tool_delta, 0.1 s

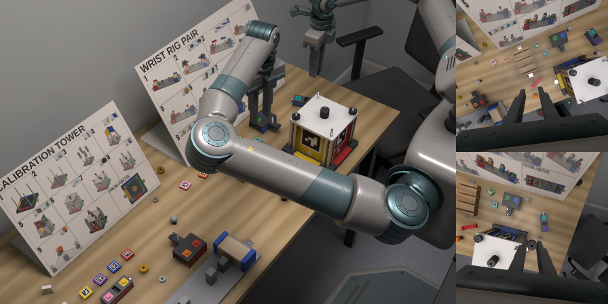R 251 1067 1403, 0 100 1, 53 0 84, 24. L 64 1017 1136, 0 100 0, 79 0 61, 34. Base. Camera 1275, -2 71 70, 100 3 0

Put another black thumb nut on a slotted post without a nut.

R473464488501500465476 L500500500 B500500500
